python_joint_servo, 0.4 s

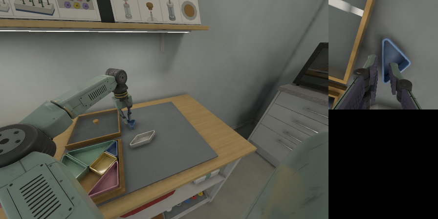R joints -28 107 83 85 73 98 114, 756 -153 69, -1 0 -100, 13 -99 0, 17. Torso joints 574. Base. Camera 229 -50 472, 68 -47 -56, -57 -82 0
arm.servo_j([-0.497, 1.872, 1.448, 1.478, 1.273, 1.716, 1.985])
arm.gripper.move(0.017)
torso.move(0.574)
base.move(0.000, 0.000, 0.000)

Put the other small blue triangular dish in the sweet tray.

arm.servo_j([-0.502, 1.861, 1.455, 1.491, 1.283, 1.702, 1.980])
